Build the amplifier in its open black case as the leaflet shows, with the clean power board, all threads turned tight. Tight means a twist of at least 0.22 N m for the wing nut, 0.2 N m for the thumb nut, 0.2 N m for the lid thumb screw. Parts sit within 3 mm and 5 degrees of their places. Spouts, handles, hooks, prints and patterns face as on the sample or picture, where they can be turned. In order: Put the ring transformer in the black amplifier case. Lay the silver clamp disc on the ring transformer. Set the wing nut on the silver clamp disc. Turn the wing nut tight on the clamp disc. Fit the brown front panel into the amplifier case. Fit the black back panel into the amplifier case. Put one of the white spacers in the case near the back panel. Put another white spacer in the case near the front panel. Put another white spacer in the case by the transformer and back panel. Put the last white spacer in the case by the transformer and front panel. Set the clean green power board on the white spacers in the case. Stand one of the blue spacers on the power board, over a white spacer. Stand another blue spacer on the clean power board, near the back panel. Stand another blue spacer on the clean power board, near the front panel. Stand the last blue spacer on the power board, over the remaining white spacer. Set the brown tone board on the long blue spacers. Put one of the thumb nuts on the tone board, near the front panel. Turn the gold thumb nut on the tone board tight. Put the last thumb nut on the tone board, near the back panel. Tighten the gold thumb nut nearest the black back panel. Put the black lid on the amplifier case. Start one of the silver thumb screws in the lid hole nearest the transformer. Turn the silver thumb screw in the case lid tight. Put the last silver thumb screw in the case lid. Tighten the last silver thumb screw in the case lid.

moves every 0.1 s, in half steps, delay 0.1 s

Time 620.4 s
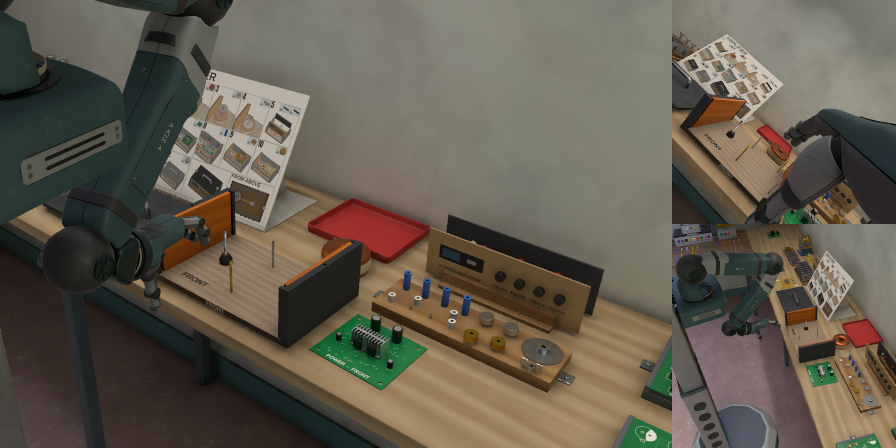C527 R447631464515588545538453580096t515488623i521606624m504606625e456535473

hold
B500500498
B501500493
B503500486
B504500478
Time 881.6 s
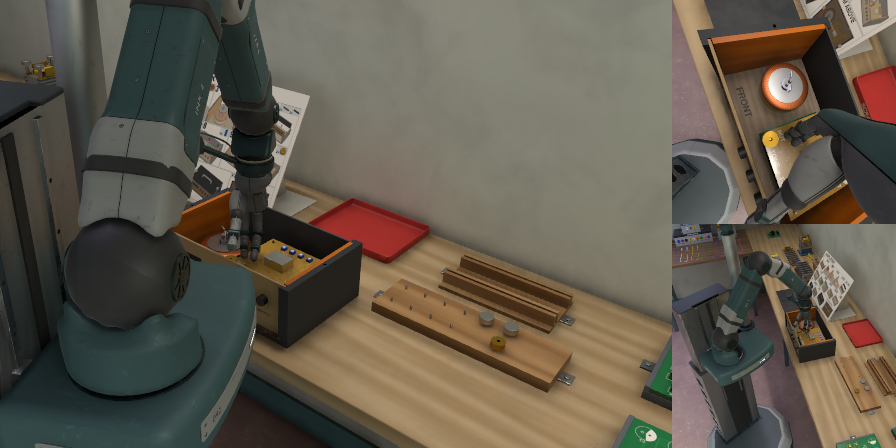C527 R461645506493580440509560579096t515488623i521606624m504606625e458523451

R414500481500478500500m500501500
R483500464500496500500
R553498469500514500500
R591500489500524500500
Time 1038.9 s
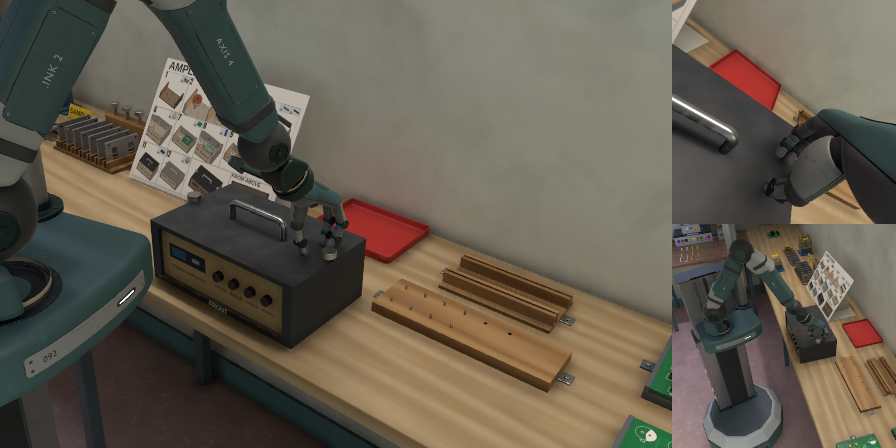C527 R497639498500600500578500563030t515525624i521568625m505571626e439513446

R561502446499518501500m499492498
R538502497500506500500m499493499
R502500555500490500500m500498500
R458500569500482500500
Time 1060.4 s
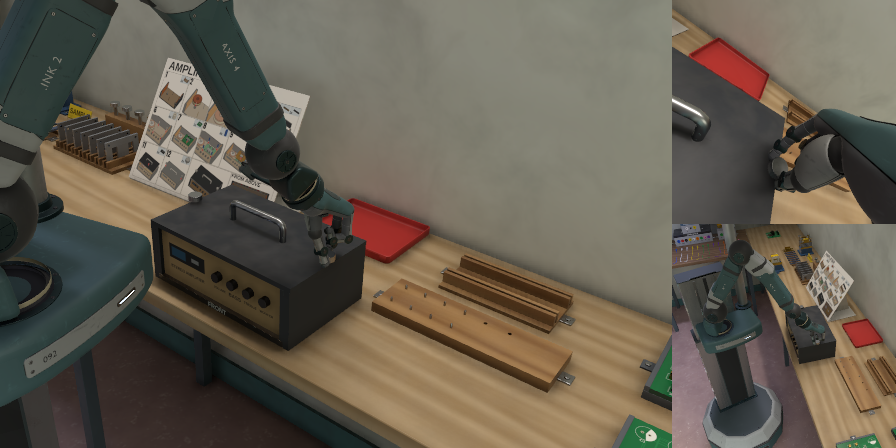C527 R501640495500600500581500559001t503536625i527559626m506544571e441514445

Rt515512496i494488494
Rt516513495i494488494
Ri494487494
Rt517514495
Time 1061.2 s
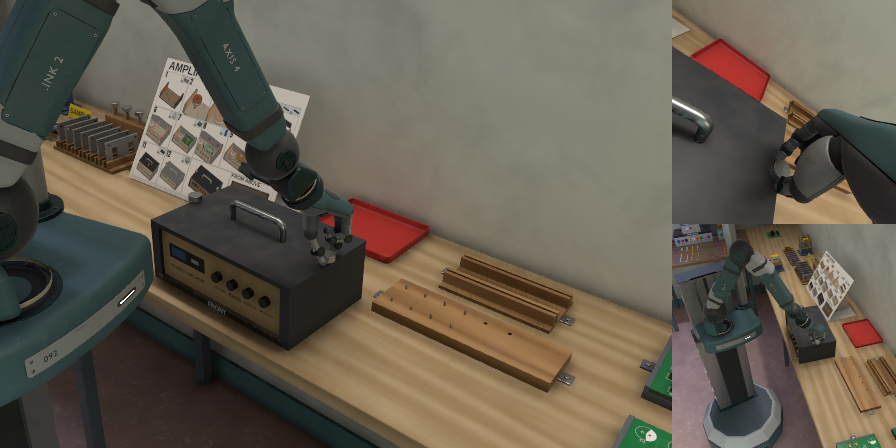C527 R501640496500600500580500560005t503533623i518562625m506544571e441514446

Rt513493501i497507500
hold
hold
hold
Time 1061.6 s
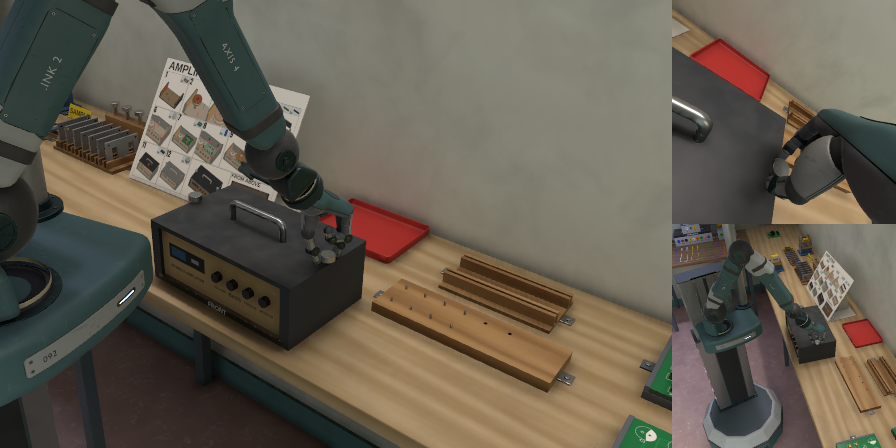C527 R501640495500600500581500559015t515527624i515568625m506544571e441514445

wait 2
Rt499499500m500500502
hold
Rt499496501i500503500m500500502
R500486500t500485501i500514500m500500502
R500470500t500474500i500526500m500500502
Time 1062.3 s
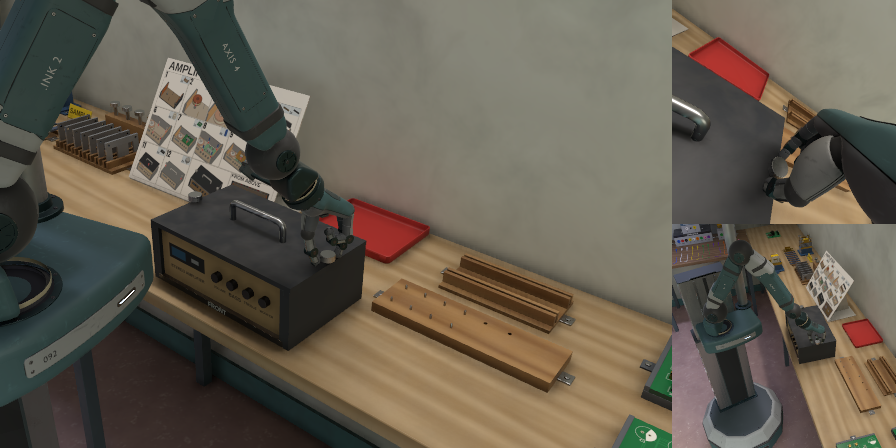C527 R501640495500600500581500559019t515524624i515571625m506543573e440514445

R497446497t500467499i500533498
R493424493
R482416478500502500500t500486498
R472420461500504500500
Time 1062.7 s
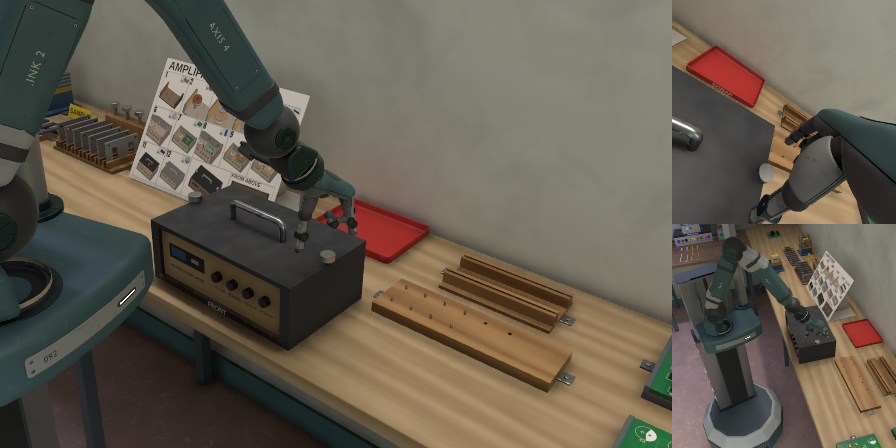C527 R500627494500600500581500559068t515491624i515604624m506543574e430508437

R465430451500504500500
R462440448500504500500
R469454458499504501500
R480470472
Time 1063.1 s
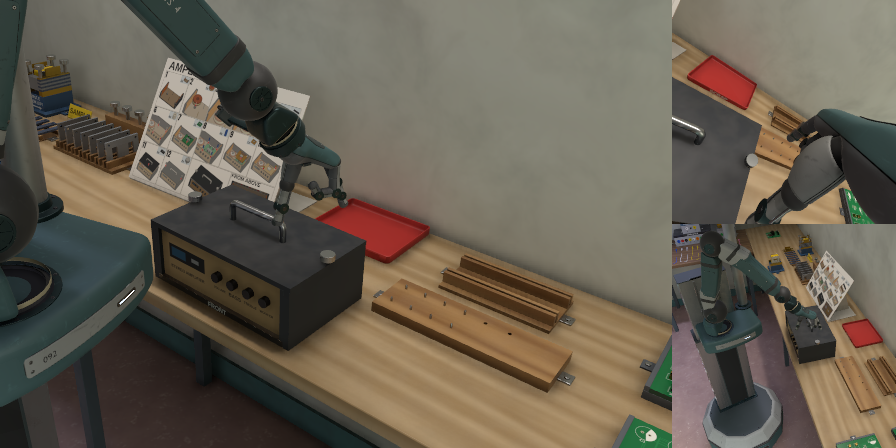C527 R493613484501600501583499556072t515488623i515606624m506543574e414503425

R491486484499502501500
hold
hold
hold
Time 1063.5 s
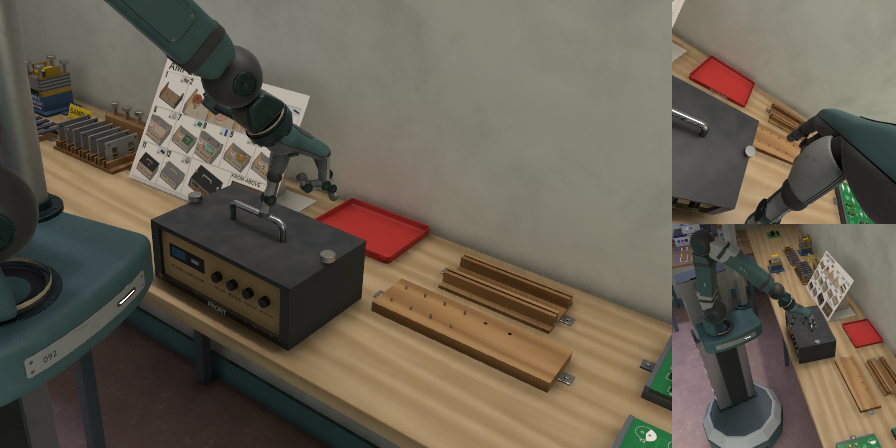C527 R491610481500600500583500555072t515488623i515606624m506543574e411502423

hold
hold
hold
hold
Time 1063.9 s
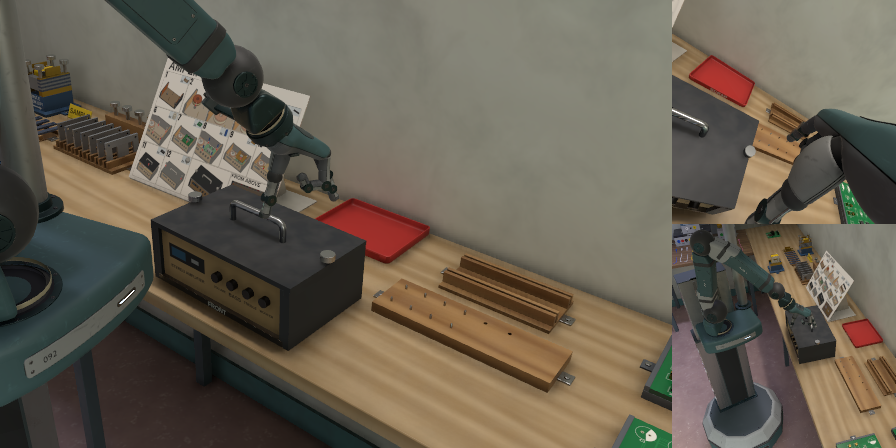C527 R491610481500600500583500555072t515488623i515606624m506543574e412502423

hold
hold
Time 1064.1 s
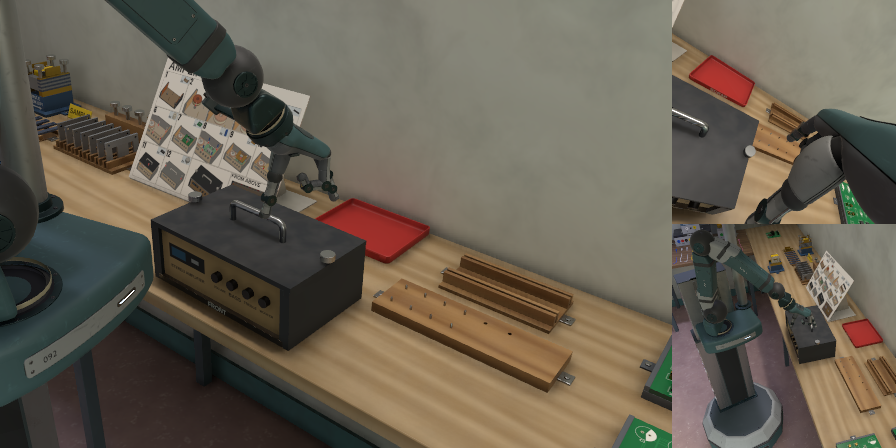C527 R491610481500600500583500555072t515488623i515606624m506543574e412502423

hold
hold
hold
hold
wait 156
done
